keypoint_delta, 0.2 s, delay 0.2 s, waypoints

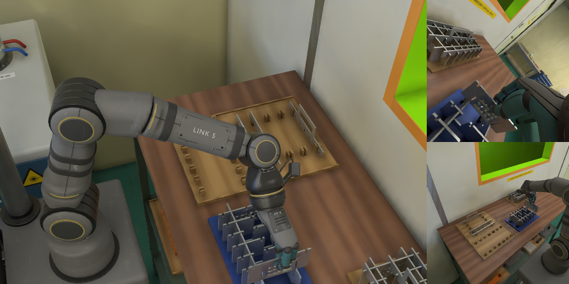R 124 892 551, -2 100 -7, 37 -6 -93, 0, tips 12 34 104, 17 46 105, 3 45 106. Base. Camera 1015, 0 72 69, 100 0 0

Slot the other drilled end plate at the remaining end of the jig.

R500514499499501502499501502t501512496i500494498m500496498 B501500500
